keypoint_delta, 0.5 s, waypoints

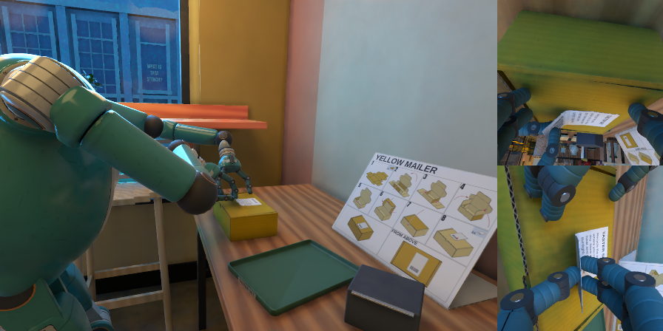R -50 294 921, 70 68 23, 63 -74 25, 0, tips 0 -7 145, 12 7 147, -12 7 147. L -42 304 1010, 24 76 -60, 92 3 40, 100, tips 0 59 146, 12 -58 147, -12 -58 147. Base. Camera 401, 1 20 98, 100 -3 0

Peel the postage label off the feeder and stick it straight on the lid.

R544474514401562467473538493t500475500i500519500m500520500 L499510500495501500503500503t500500500i500505501m500500500 B500500500
